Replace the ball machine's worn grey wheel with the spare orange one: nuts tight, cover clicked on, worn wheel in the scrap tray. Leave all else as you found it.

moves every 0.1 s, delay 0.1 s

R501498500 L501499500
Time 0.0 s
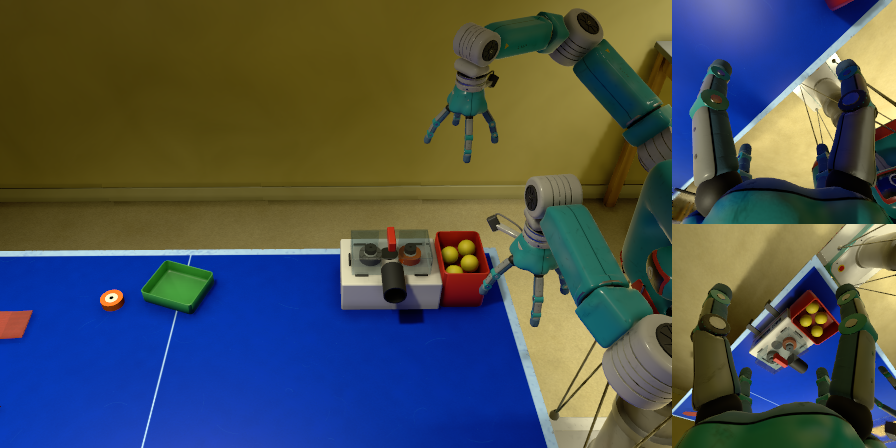C541 R570673521501600500500500400126t500427623i572500623m500572623r428500623e631631558 L587696432501600500500500600126t500573623i573500623m500427623r427500623e602653362

B500500497
B498500491
L501498500 B497500480
R503498501 B496500469
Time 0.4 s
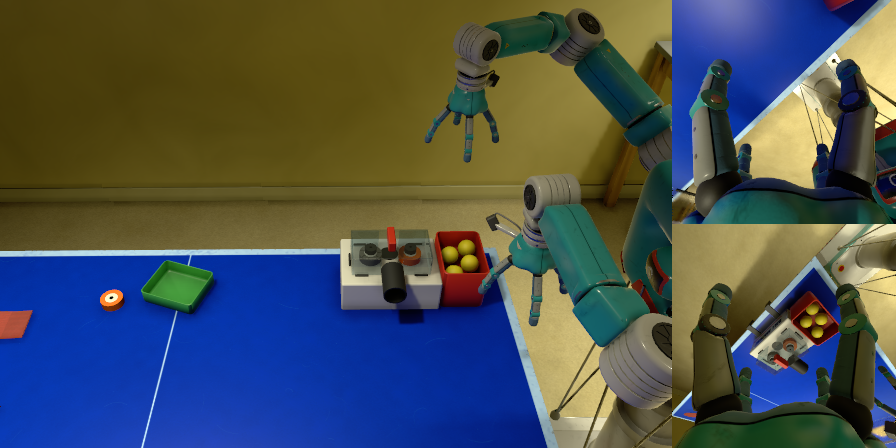C541 R572673523501600500498500400126t500427623i572500623m500572623r428500623e634631559 L587696434501600500502500600126t500573623i573500623m500427623r427500623e601653364

L501498501 B494499460
R501500501 L500499501 B492497453
B491496444
B490495434
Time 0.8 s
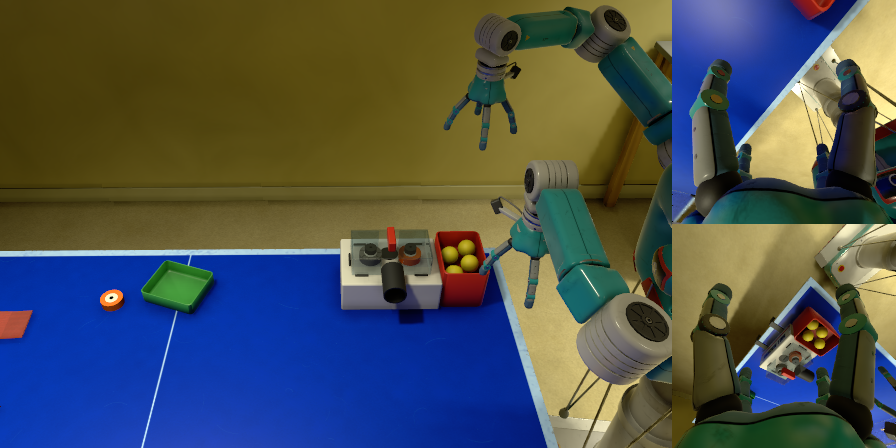C541 R587673536501600500485500401126t500427623i572500623m500572623r428500623e653631564 L590695445501600500514500599126t500573623i573500623m500427623r427500623e595653374

R501498501 L501499501 B490493426
B489491419
B488489412
R501499499 B488487406
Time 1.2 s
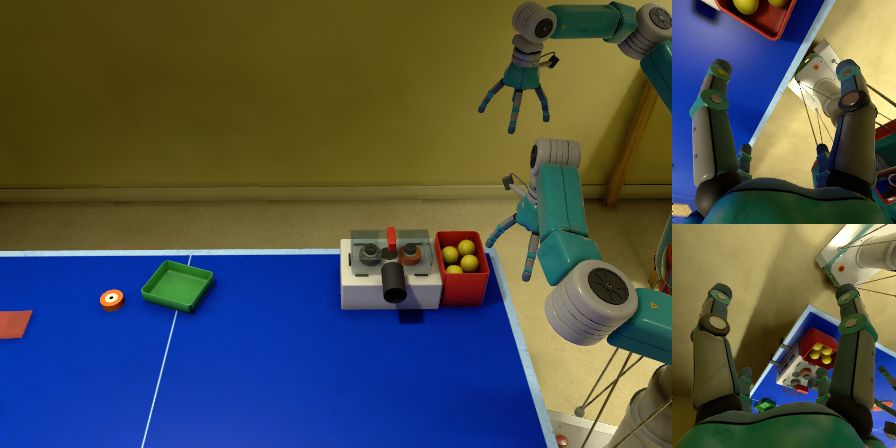C541 R607673550501600499470500405126t500427623i572500623m500572623r428500623e673631566 L596696459501600499530500595126t500573623i573500623m500427623r427500623e590653386

L501499501 B489485400
R500499501 B489483397
B491480395
R501499500 B492478399
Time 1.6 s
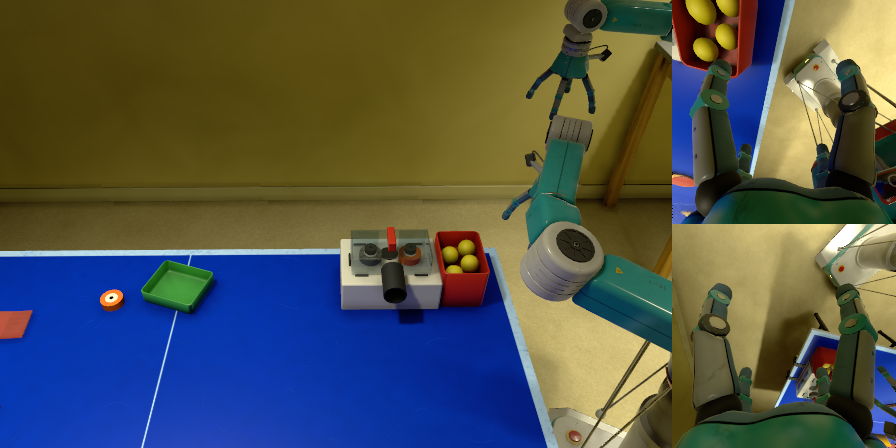C541 R644672564500600499446500416126t500427623i572500623m500572623r428500623e715631562 L610695480500600499554500584126t500573623i573500623m500427623r427500623e584653413

L500499501500501500500 B493475407
B493473413
B493471419
R499499500 L500499500 B494468430
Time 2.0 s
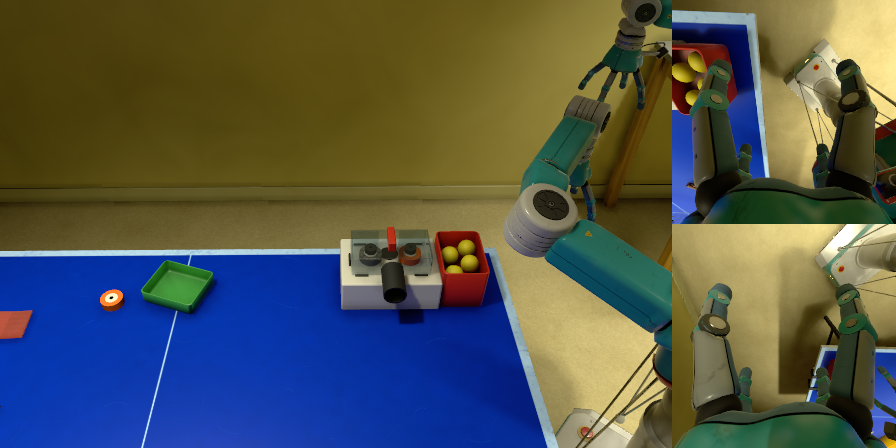C541 R671673569500600499431500427126t500427623i572500623m500572623r428500623e738631555 L621695493500600499569500572126t500573623i573500623m500427623r427500623e583653430

B495466435
B496464447
B497462466
L498499498500499500500 B498461474
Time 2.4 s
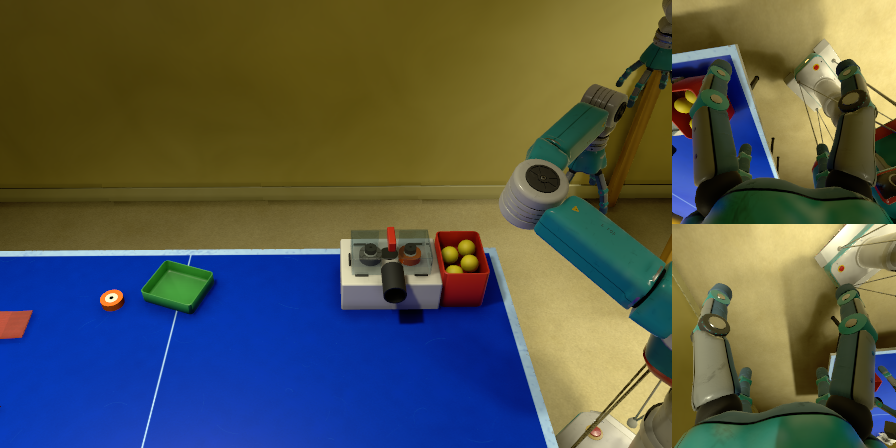C541 R693673570500600499420500440126t500427623i572500623m500572623r428500623e760631544 L632696504500600499580500560126t500573623i573500623m500427623r427500623e585653450

R500498499 B499459488
B502458499
B510457499
B520457505
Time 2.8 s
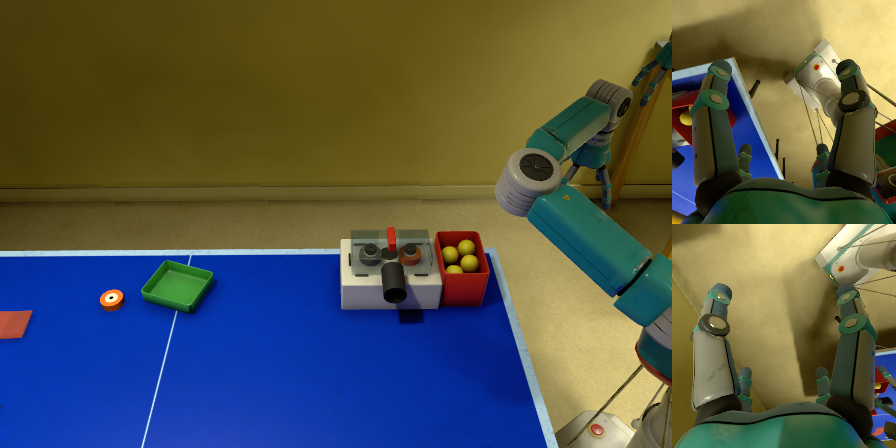C541 R701672571500600500416500445126t500427623i572500623m500572623r428500623e765631541 L636695509500600499584501555126t500573623i573500623m500427623r427500623e585653459

R498501503 B529457503
B539457497
B546457493
B553456489
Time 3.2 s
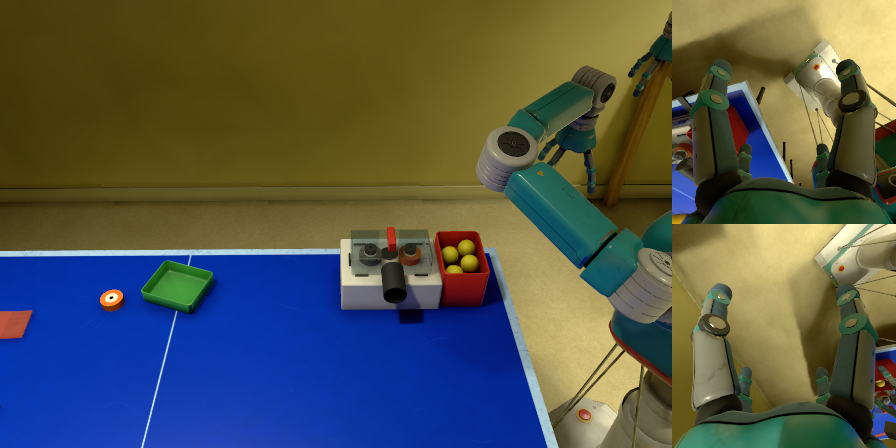C541 R701672586500600499413500451126t500427623i572500623m500572623r428500623e763631551 L631695527500600499587501549126t500573623i573500623m500427623r427500623e578653481

B560456485
B564456482
B567455480
R501499500 B569455481
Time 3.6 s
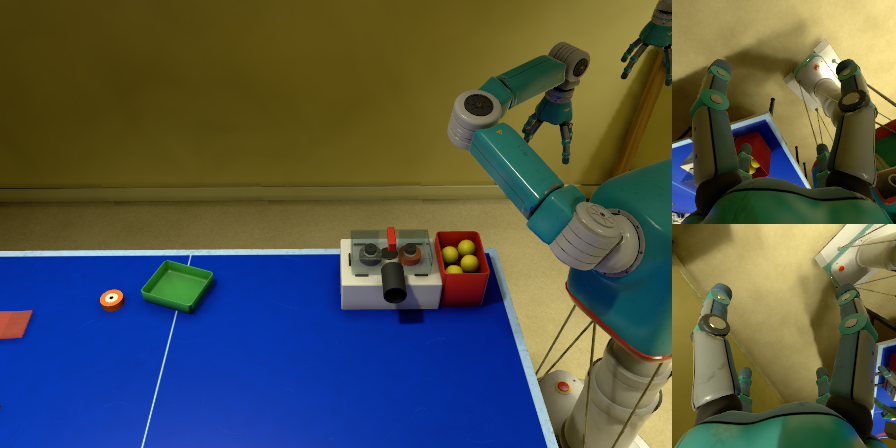C541 R703672609500600499408500461126t500427623i572500623m500572623r428500623e761631567 L628695559500600499592500539126t500573623i573500623m500427623r427500623e569653518

B568455482
B565454483
B562454486
B557453490
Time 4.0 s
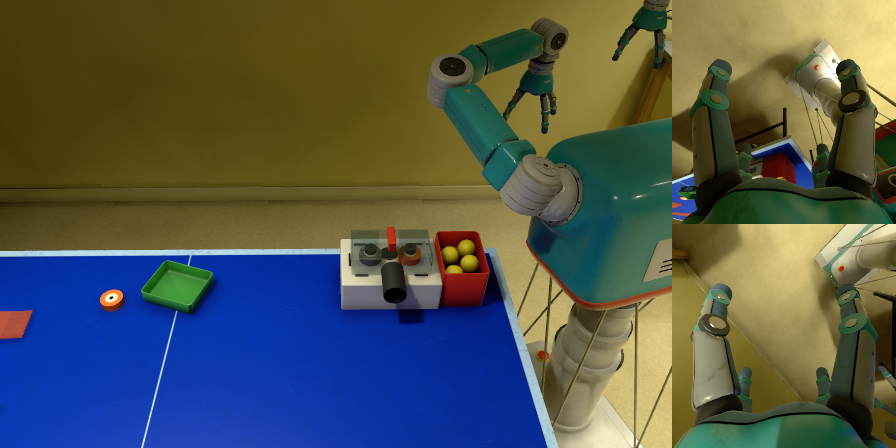C541 R708673630500600499404500471126t500427623i572500623m500572623r428500623e761631580 L627696588500600499596501529126t500573623i573500623m500427623r427500623e565653549

B551453493
B542452497
B534452502
B524451508
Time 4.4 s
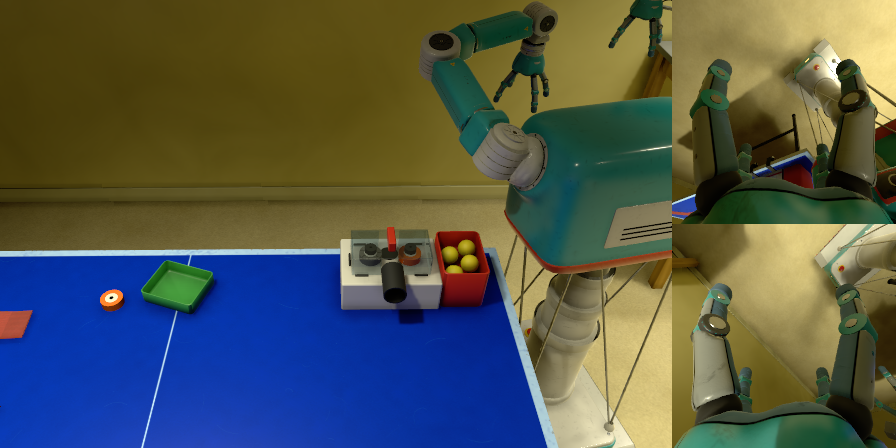C541 R713673649500600499402500480126t500427623i572500623m500572623r428500623e762631596 L629696614500600499598501520126t500573623i573500623m500427623r427500623e564653586

R499498498 L500498498 B514451514
B505450520
B501450526
B502450529
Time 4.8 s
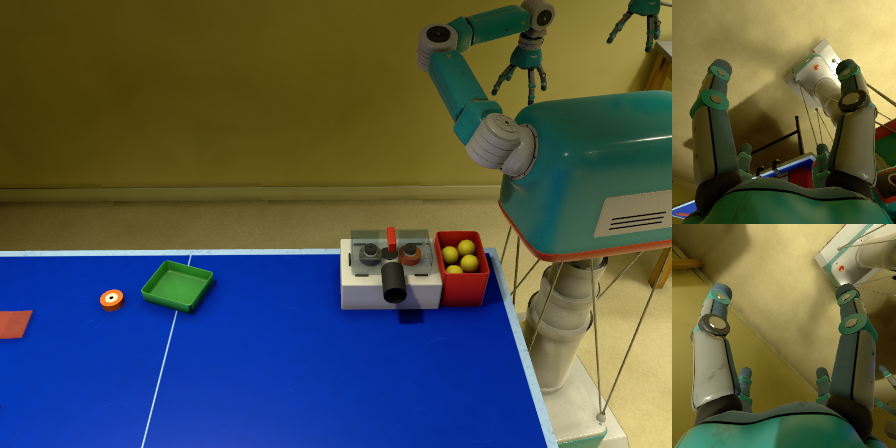C541 R712673653500600499402500480126t500427623i572500623m500572623r428500623e761631599 L629695619500600499598501520126t500573623i573500623m500427623r427500623e563653592

B506451533
B510452544
L498500500 B514453555
R499498499 B518455562
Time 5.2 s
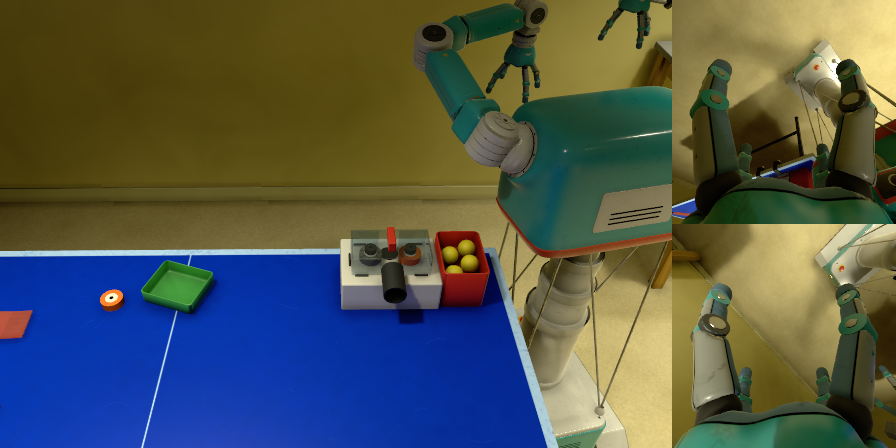C541 R707673660500600499403500477126t500427623i572500623m500572623r428500623e758631607 L625696623500600499597501523126t500573623i573500623m500427623r427500623e561653593

R499498500 B521457568
B525459573
R499499500 L499499500 B530462580
B533465585
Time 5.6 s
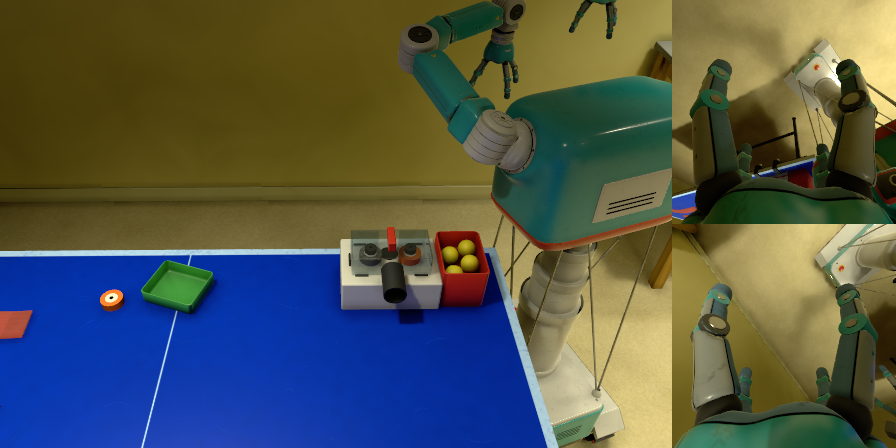C541 R685672678500600499407500464126t500427623i572500623m500572623r428500623e741631635 L608695630500600499593501537126t500573623i573500623m500427623r427500623e548653591

B536468591
R499499500 B539472593
B542476597
L499499500 B545479602
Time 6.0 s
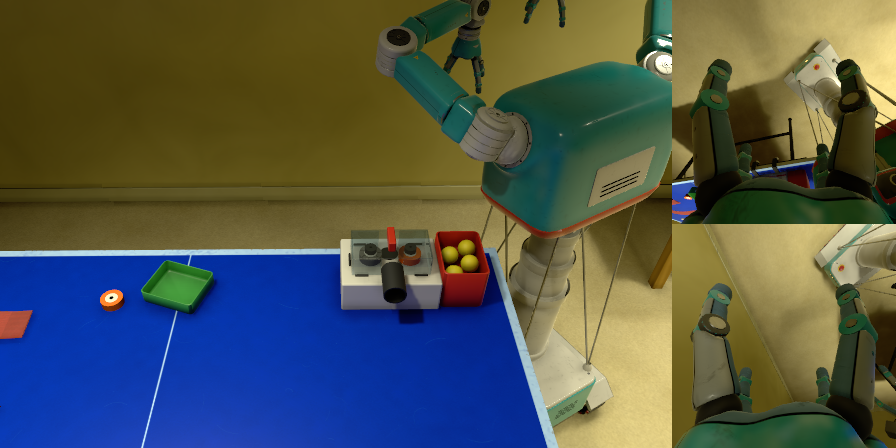C541 R656672696500600499414500449126t500427623i572500623m500572623r428500623e723631658 L589695635500600499586501551126t500573623i573500623m500427623r427500623e538653588

R499499499500499500500 B548483605
B551488607
L499499500 B553492608
B555496610
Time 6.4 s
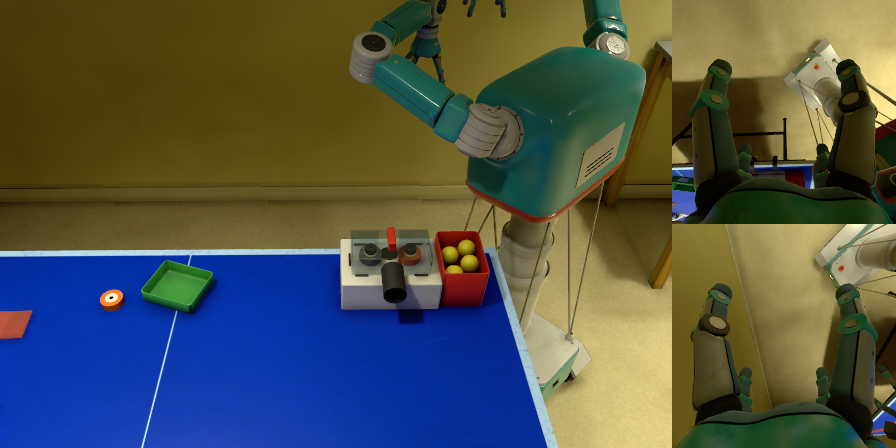C541 R612673711500600499429500430126t500427623i572500623m500572623r428500623e686631690 L561695637500600499572501570126t500573623i573500623m500427623r427500623e522653579

L499499499500499500500 B556500612
B557504610
L499499499 B558508601
B559512591
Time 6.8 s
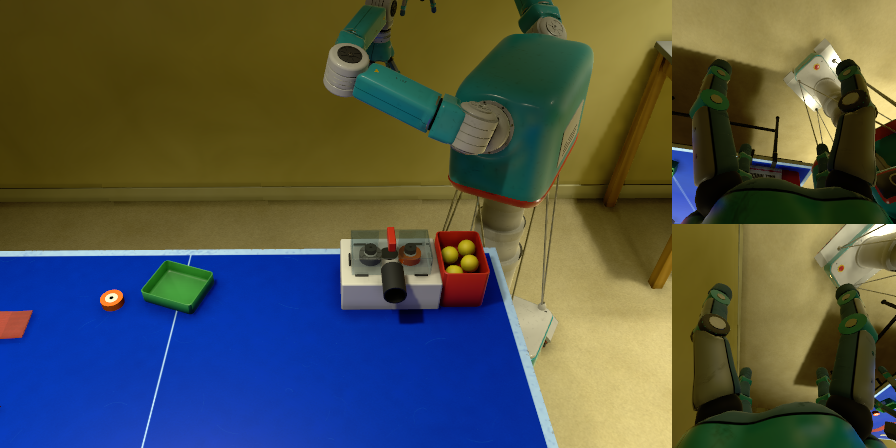C541 R547673714500600499456499410126t500427623i572500623m500572623r428500623e618631720 L523695626500600499544501590126t500573623i573500623m500427623r427500623e504653557

R499499499 B559514578
B558517563
B557519554
R501499501 L501499501 B555521553
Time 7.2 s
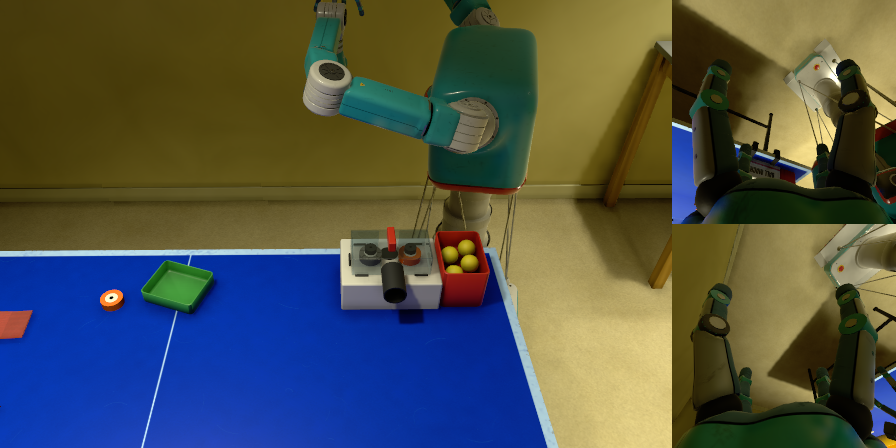C541 R492672701501600499482500402126t500427623i572500623m500572623r428500623e559631726 L493695610500600499518501598126t500573623i573500623m500427623r427500623e494653538

B551522552
B548524549
B544527543
R501498500500501500500 L501498500500501500500 B542528540
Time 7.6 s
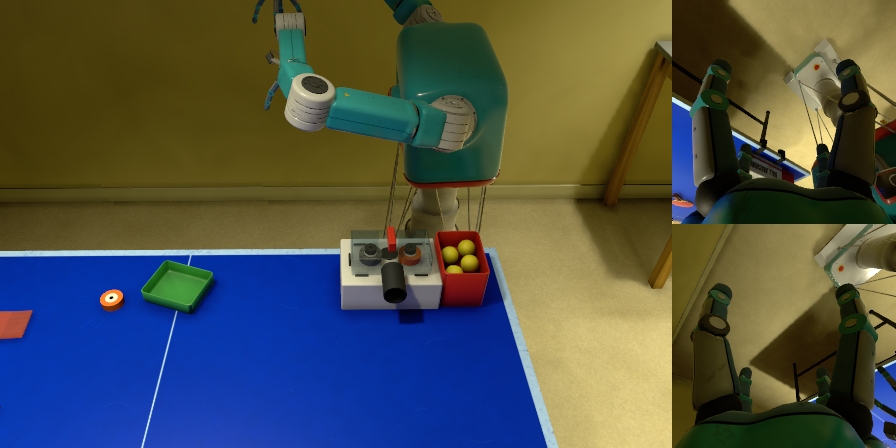C541 R454673683501600500501500400126t500427623i572500623m500572623r428500623e521631722 L472695594501600499498501600126t500573623i573500623m500427623r427500623e488653527

B539530537
B536532532
R501499500 B532534526
B530535521
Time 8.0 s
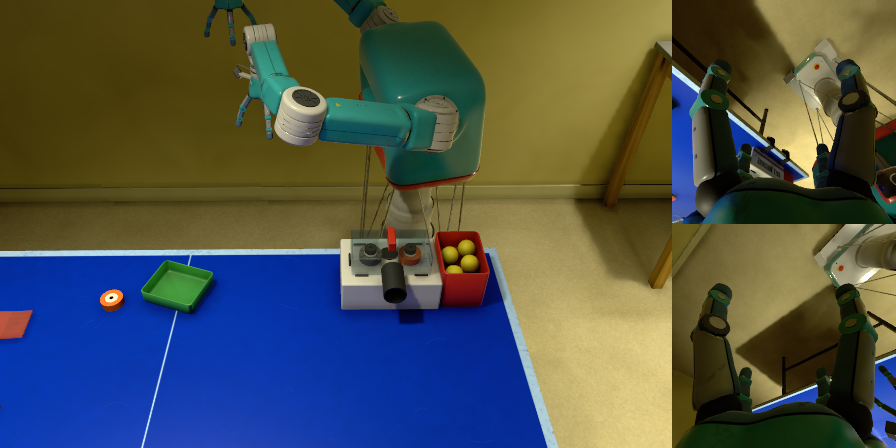C541 R421673659501600500520500402126t500427623i572500623m500572623r428500623e474631708 L456695576501600500480501598126t500573623i573500623m500427623r427500623e484653510

L501499500 B527537515
B524538510
B522539505
R503498501 L502498501 B519540498
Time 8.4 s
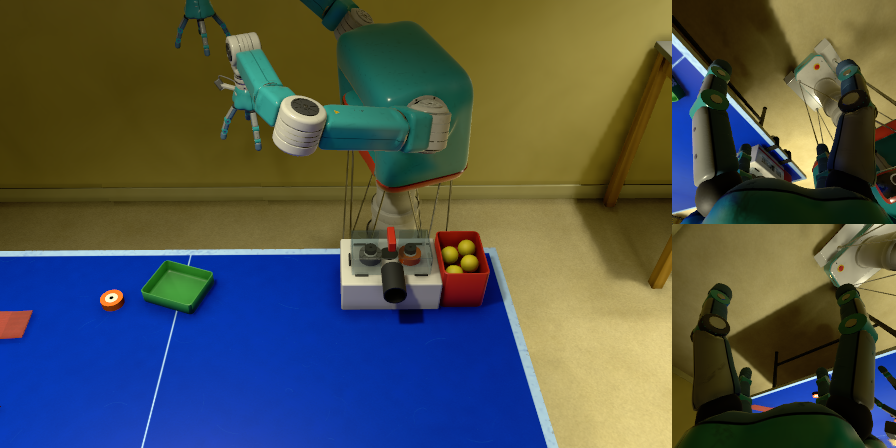C541 R407673645501600500529500404126t500427623i572500623m500572623r428500623e454631698 L449696565501600500470501596126t500573623i573500623m500427623r427500623e484653502

B515541491
R502498502 B511541486
B507542482
B504542489
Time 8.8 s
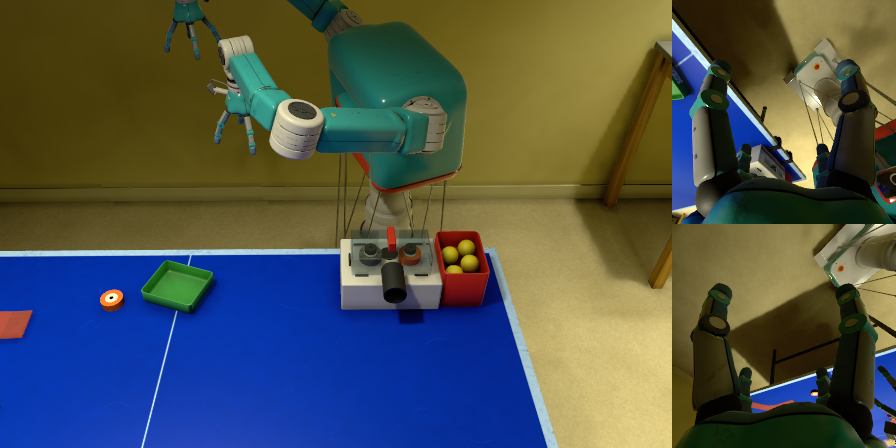C541 R404673644501600500529500404126t500427623i572500623m500572623r428500623e452631698 L446696564501600500471500596126t500573623i573500623m500427623r427500623e481653501

B503540510
R501499498 B504539531
B505540537
B505541534
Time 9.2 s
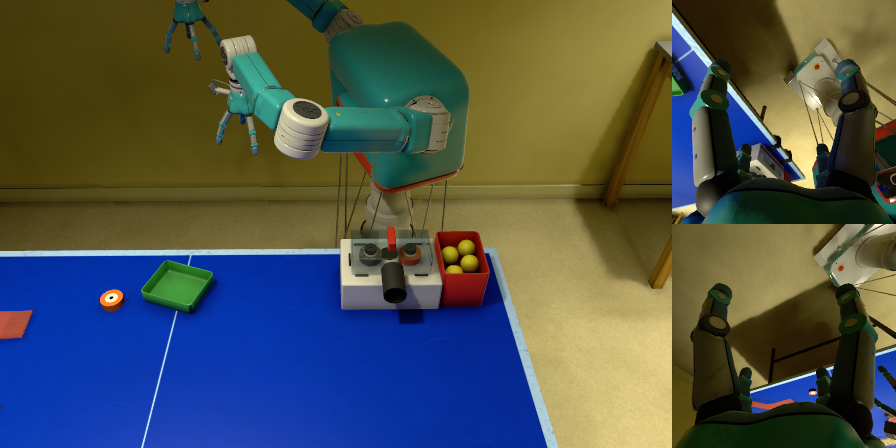C541 R401673634501600500536500407126t500427623i572500623m500572623r428500623e444631691 L449696557501600500464501593126t500573623i573500623m500427623r427500623e488653498

R500499502 B505542533
L502498501 B505544540
R501498498 B505545550
B505547552
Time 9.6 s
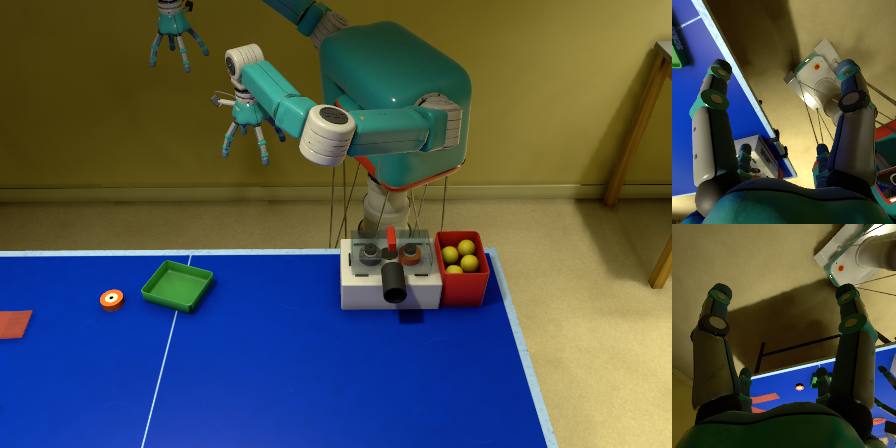C541 R396672613501600500550500413126t500427623i572500623m500572623r428500623e430631676 L455695545501600500450501587126t500573623i573500623m500427623r427500623e502653491

L500499500 B506549552
B506551551
B505554553
B505556555
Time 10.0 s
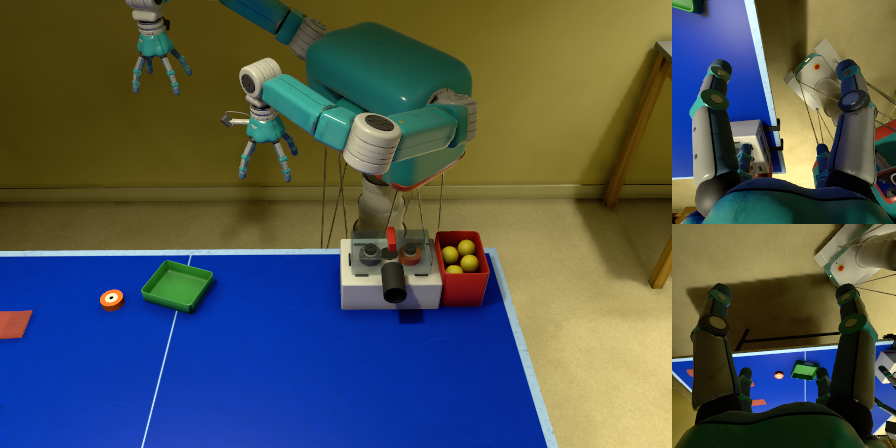C541 R393673581501600500568500427126t500427623i572500623m500572623r428500623e413631649 L467695527501600500432501573126t500573623i573500623m500427623r427500623e525653486

R501498500 B505559557
B504561560
L501499499 B505564561
B505566560
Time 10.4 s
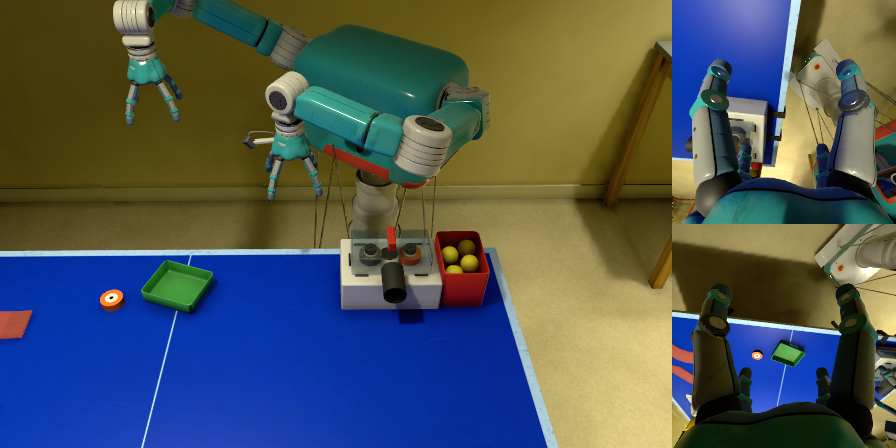C541 R399672546501600501584500445126t500427623i572500623m500572623r428500623e401631617 L482695512501600500416501555126t500573623i573500623m500427623r427500623e549653485

B504569559
B503572556
B503575553
B503578551
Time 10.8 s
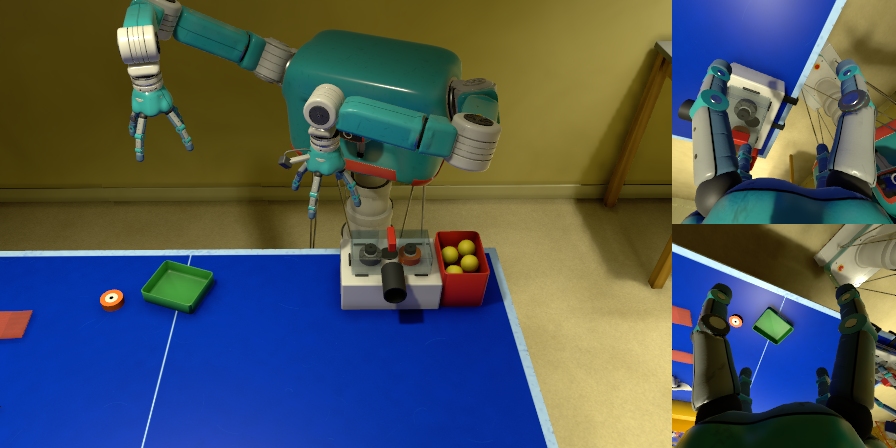C541 R411672514501600501594500466126t500427623i572500623m500572623r428500623e396631583 L501695500501600501406501534126t500573623i573500623m500427623r427500623e571653490

B503580548
R501499500 B502582543
B501585537
R500499501 B501588531
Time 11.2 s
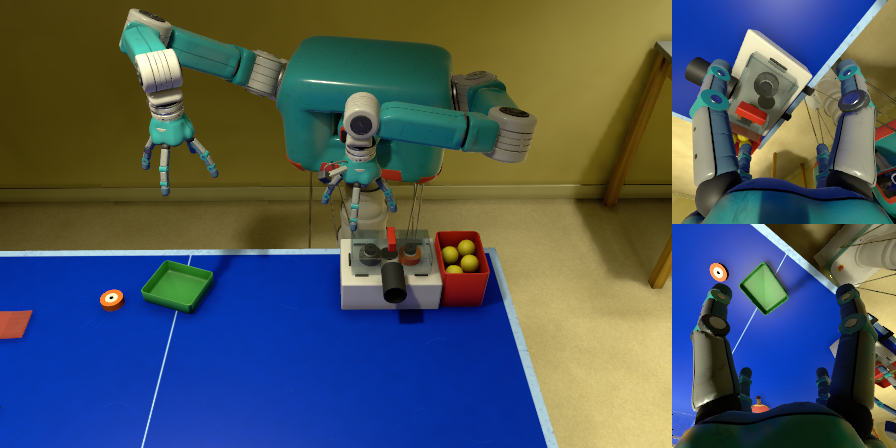C541 R427672489500600501599500485126t500427623i572500623m500572623r428500623e399631554 L518695493501600501401501514126t500573623i573500623m500427623r427500623e589653497

B501590525
B500592519
B499593512
B498595504
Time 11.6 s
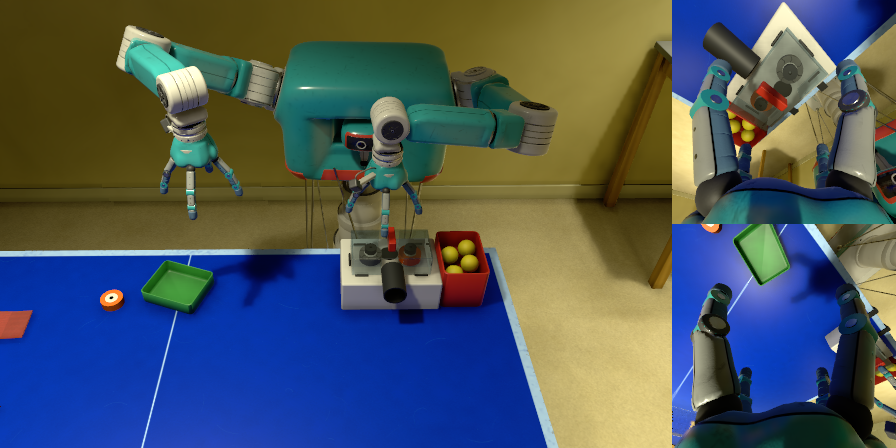C541 R439673474500600501600500498126t500427623i572500623m500572623r428500623e403631535 L529696489501600501400501502126t500573623i573500623m500427623r427500623e599653502

B497596497
R499498503 B497598489
L499498502
hold
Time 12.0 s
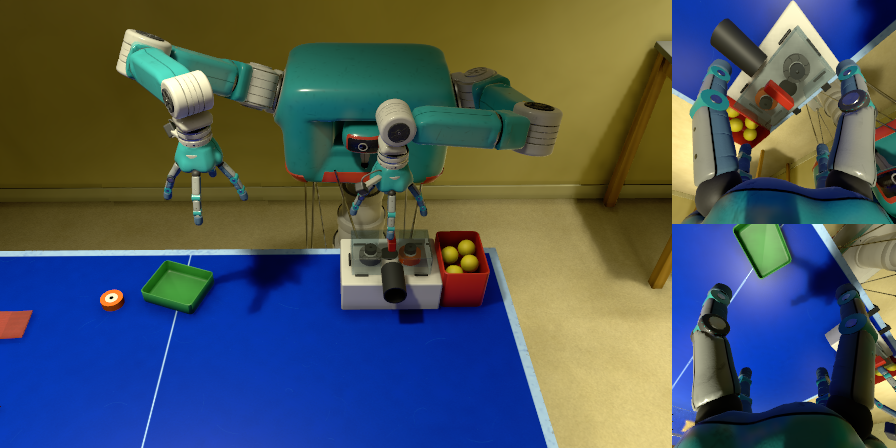C541 R434673477500600501600500493126t500427623i572500623m500572623r428500623e401631541 L525696489501600501400500506126t500573623i573500623m500427623r427500623e595653499

hold
R504499498
hold
hold
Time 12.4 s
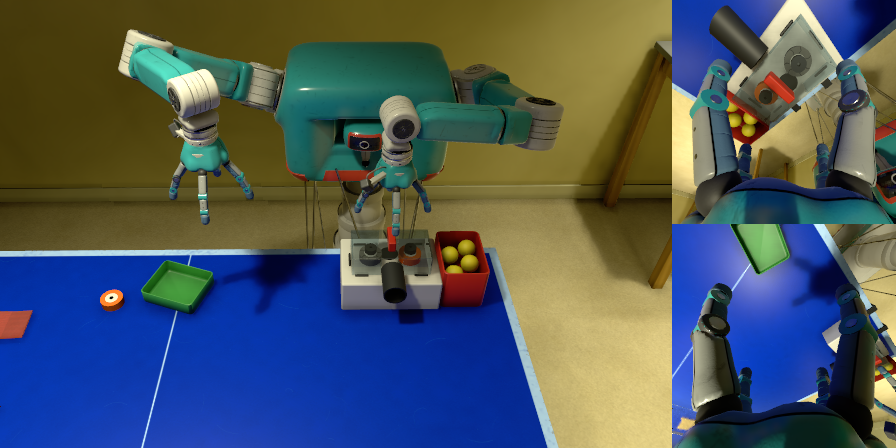C541 R445673470500600501600500502126t500427623i572500623m500572623r428500623e406631530 L534696488500600501400500498126t500573623i573500623m500427623r427500623e602653505

R495498503
hold
hold
R505499498
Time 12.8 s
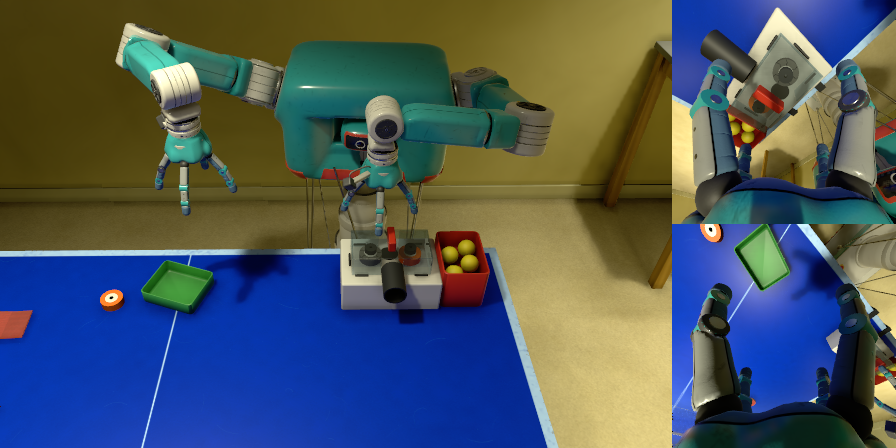C541 R435672480501600500600499493126t500427623i572500623m500572623r428500623e402631542 L525695491501600500400501507126t500573623i573500623m500427623r427500623e596653500

R503503500500499500500t500507500i494500500m500494500r506500500 L501500498500497500500t500493500i493500500m500507500r507500500 B501500499
R505508509500497500500t500512500i488500500m500488500r512500500 L498499500500491500500t500488500i488500500m500512500r512500500
R498515524499496499500t500511500i489500500m500489500r511500500 L487499503500486500500t500489500i489500500m500511500r511500500
R517524522500492500500t500509499i490500499m500490499r510500499 L497499504499482500500t500491500i489500500m500511500r511500500
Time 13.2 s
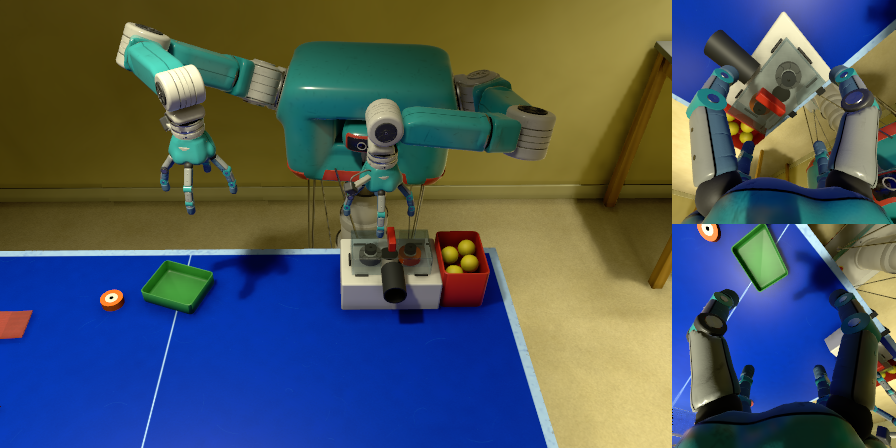C541 R435676481501600501600499495114t500437624i564500624m500564624r436500624e401632544 L523695489501600501400501499114t500564623i564500624m500436624r436500624e595653497

R537526518500489501500t500506500i490500500m500490500r510500500 L511502502500479501500t500494500i489500500m500511500r511500500
R535531520500490501500t500505500i489500500m500489500r511500500 L506502502500479501500t500495500i489500500m500511500r511500500
R528532525500492500500t500505500i488500500m500488500r512500500 L500502502500480500500t500495500i489500500m500511500r511500500
R526530526500492499500t500506500i489500500m500489500r511500500 L499502502500481500500t500494500i489500500m500511500r511500500
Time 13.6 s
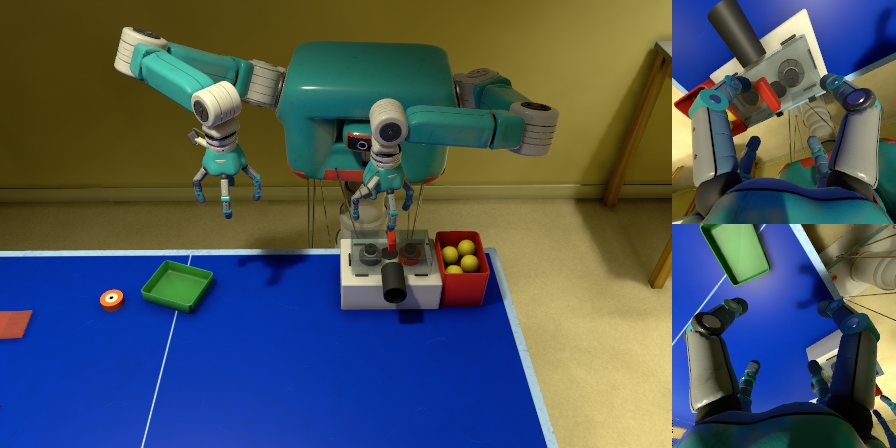C541 R449688490499600500599500510093t500445623i551500623m500551623r449500623e399634543 L526697490500600501405500468093t500555624i551500624m500449623r449500623e597652500

R524527522500492500500t500508500i496500500m500496500r505500500 L500503501500481500500t500493500i496500500m500504500r504500500
R518520516500492500500t500508500i496500500m500496500r504500500 L500503501500482500500t500492500i495500500m500505500r505500500
R511512512500493500500t500508500m500497500 L500503501500482500500t500491500
R505504507t500504500i486500498m500486498r514500498 L500503501500481500500t500495500i486500498m500514498r514500498
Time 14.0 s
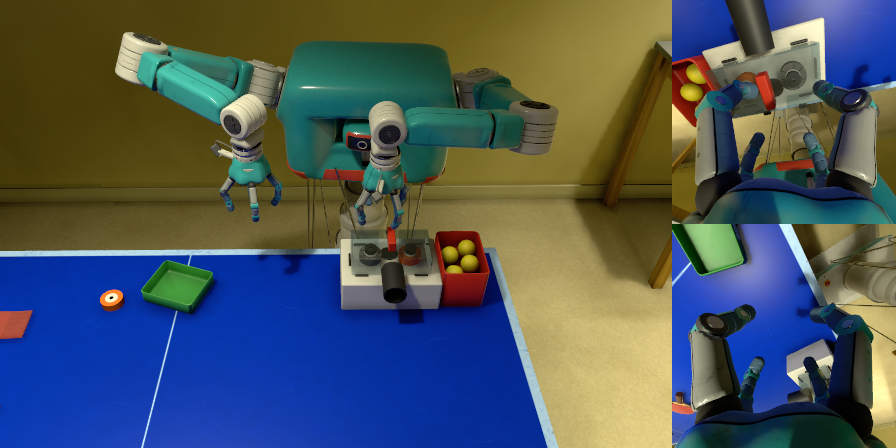C541 R458699499499600500598500522077t500454623i544500623m500544623r456500623e400636541 L526699490500600501418500443076t500546624i543500624m500457624r457500624e597652500

Rt500501500i498500500m500498500r502500500 L500503501499481500500t500499500i499500500m500501500r501500500
Rt500502500 L500502501499481500500t500499500i502500500m500498500r498500500
L500502501500481500500
Rm500503500r497500500 L500502501500482500500
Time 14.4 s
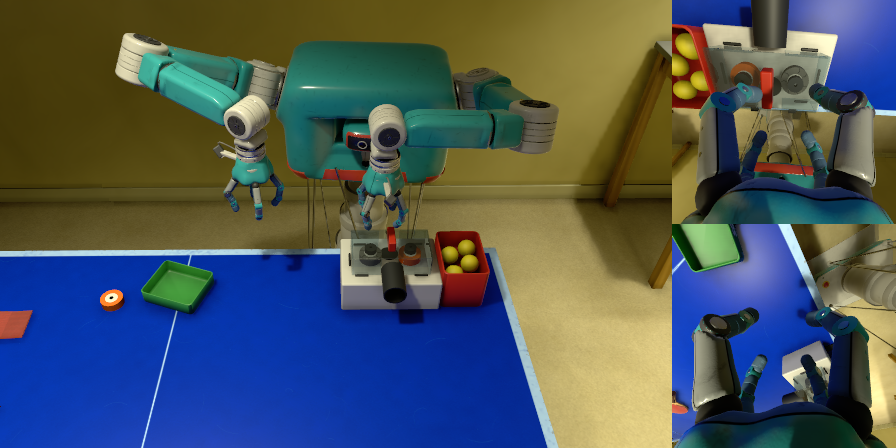C541 R459700500499600500597500524069t500458623i540500623m500540623r460500623e400636541 L526701490500600500441500419070t500543624i540500623m500460623r460500623e597651500

L500502501500482501500
Ri501500500 L500501501500481501500
L500501501500481500500
L500501501500481500500
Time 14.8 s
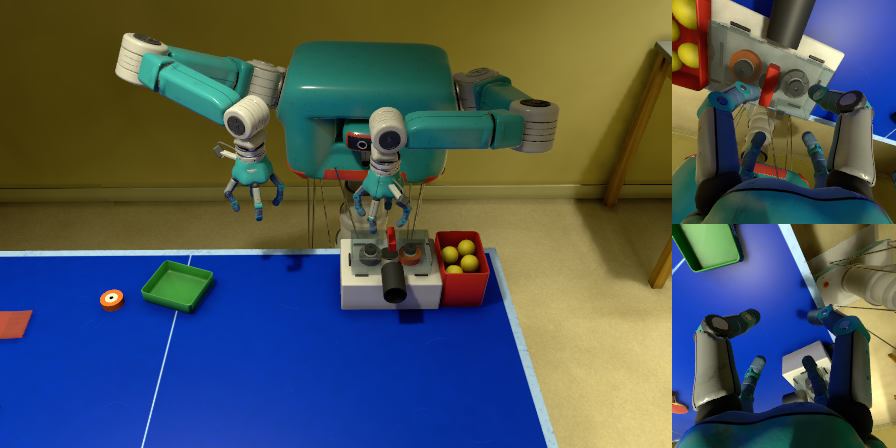C541 R459700499500600500597500523070t500458623i541500623m500542623r458500623e400636541 L525702490500600500466500406070t500542624i541500623m500459623r459500623e598651500

L500501501500481500500
L500500501500481500500
R500499501 L500500501500484500500
L500500501500492500500
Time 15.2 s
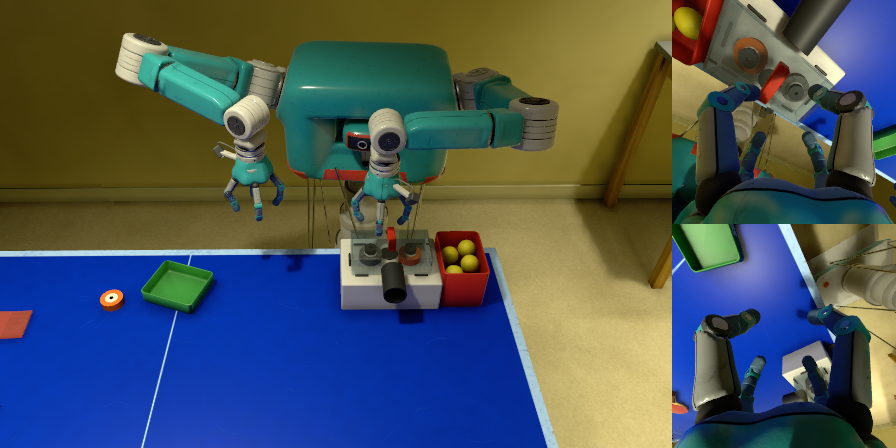C541 R458700499500600500597500523070t500458623i541500623m500542623r458500623e400636541 L525703490500600500492500400070t500542624i541500623m500459623r459500623e597650500

hold
hold
hold
L500498501
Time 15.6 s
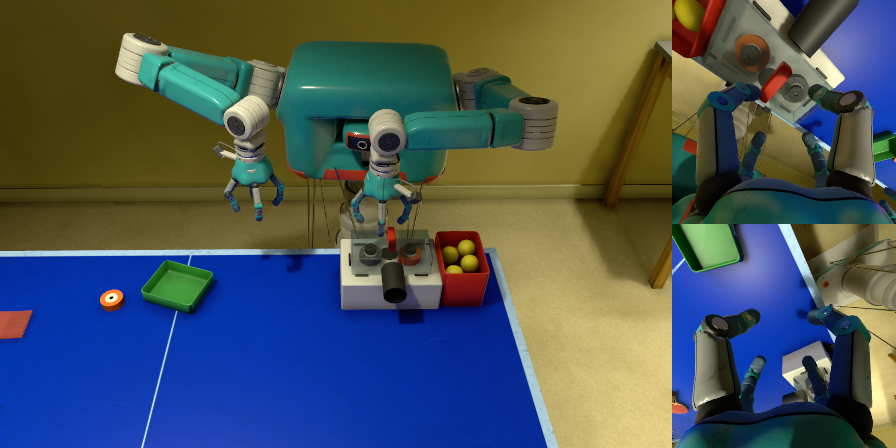C541 R458700499500600500597500523070t500458623i541500623m500542623r458500623e400636541 L525703490500600500494500400070t500542624i541500623m500459623r459500623e597650500

R500498501 L500497502
R500497501
Re501496502
hold
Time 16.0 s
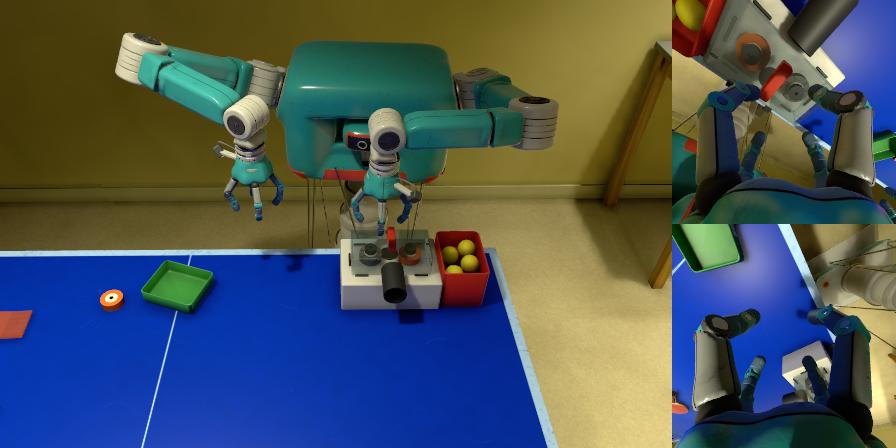C541 R458700500500600500597500523070t500458623i541500623m500542623r458500623e400636541 L525702491500600500494500400070t500542624i541500623m500459623r459500623e597650501

hold
L505506497500499500500
L511513494500497500500
L513520494500497500500
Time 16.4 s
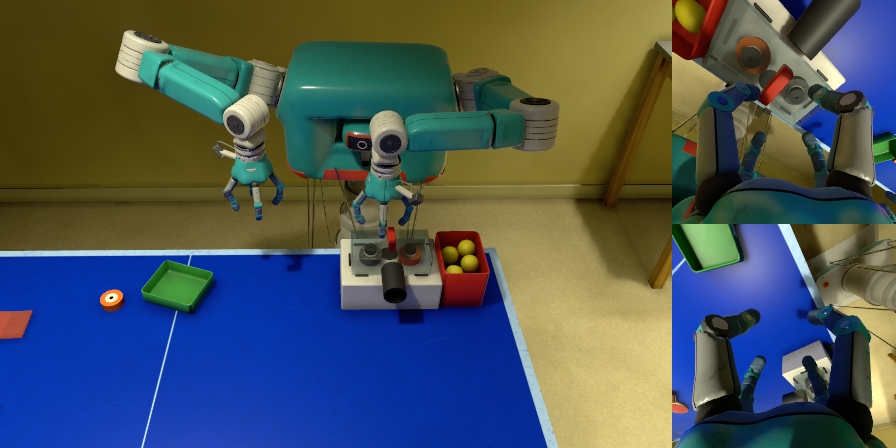C541 R458700500500600500597500523070t500458623i541500623m500542623r458500623e400635541 L528705489500600500496500400070t500542624i541500623m500459623r459500623e600652500

L511523494499497500500t500495500i496500500m500504500r504500500
L506520497t500490500i495500500m500505500r505500500
L503514499500498500500t500494500i495500500m500505500r505500500
L501506501t500494500i495500500m500505500r505500500
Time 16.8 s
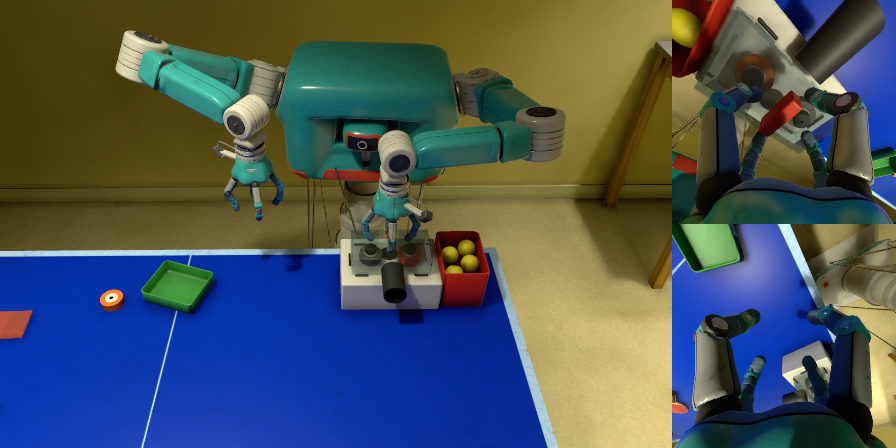C541 R458700499500600500597500523070t500458623i541500623m500542623r458500623e400635541 L531714487500600500499500400060t500536624i538500623m500462623r462500623e602655500

L500501501i495500500m500505500r505500500
Lt500496499i496500499m500504499r504500499
Lt500489496i485500495m500516495r515500495
Lt500475488i466500483m500536483r534500483
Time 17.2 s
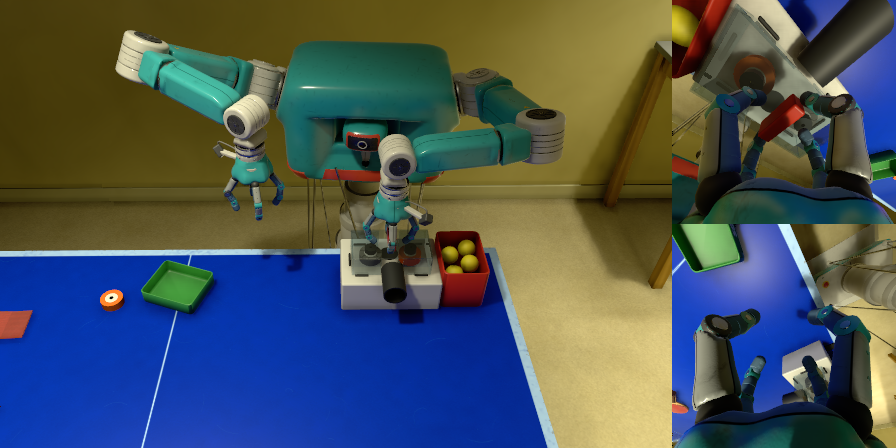C541 R458700500500600500597500523070t500458623i541500623m500542623r458500623e400635541 L531715487500600500500500400053t500531623i533500623m500465623r467500623e602656499

Lt500464477i455500467m500550465r545500467
Lt500464476i466500473m500550462r534500473
Li472500480m500550462r520500487
hold
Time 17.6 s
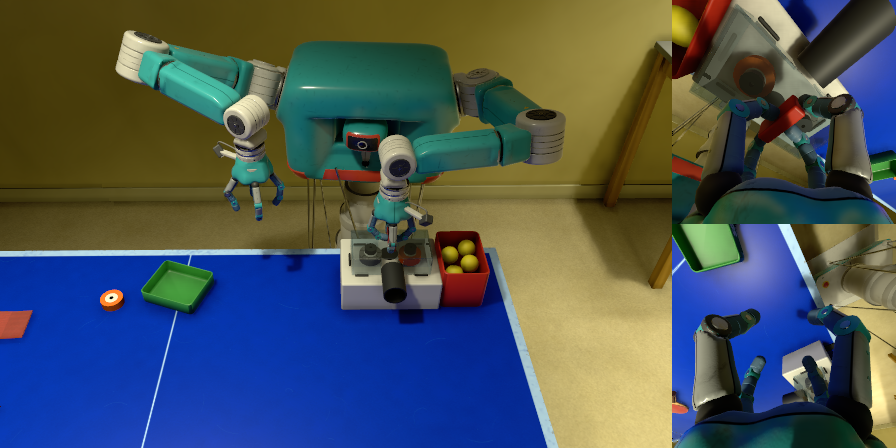C541 R458700500500600500597500523070t500458623i541500623m500542623r458500623e400635541 L531715487500600500500500400049t500529622i515500616m500467622r491500613e602657499

Li472500479
Lr520500485
hold
L499497501
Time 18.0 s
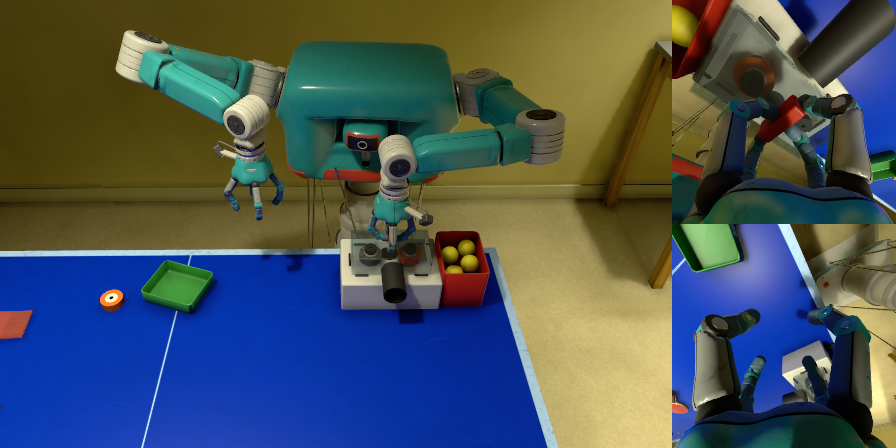C541 R458700500500600500597500523070t500458623i541500623m500542623r458500623e400635541 L531715487500600500500500400049t500529622i515500617m500466622r492500613e602657499

L499491501
L499485501e501488503
L500477501e501485504
R502499502t500504500i496500500m500496500r504500500 L501476501
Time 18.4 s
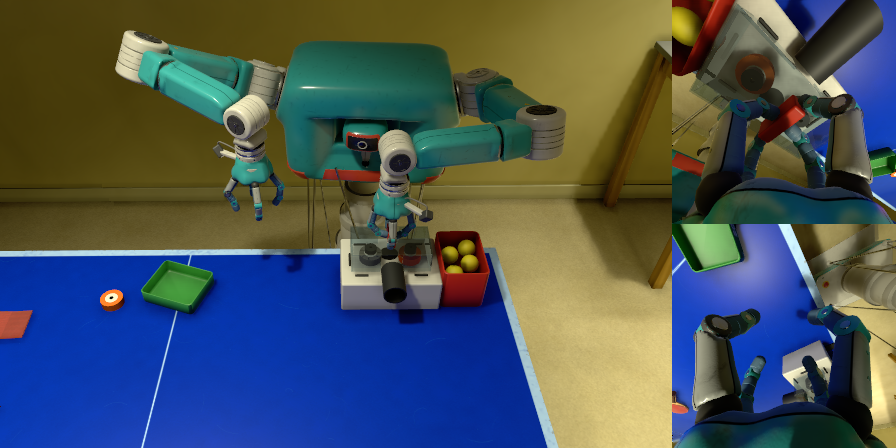C541 R458700500500600500597500523070t500458623i541500623m500542623r458500623e400635541 L531710487500600500500500400049t500528621i514500616m500466622r491500615e602653500

R512500499t500512500i488500500m500488500r512500500 L503468498i474500480r523500481
R524500496t500512500i488500500m500488500r512500500 L508462494r524500479
R536500493t500511500i489500500m500488500r512500500 L521472484
R545501492t500511496i484500495m500484495r516500495 L533489473
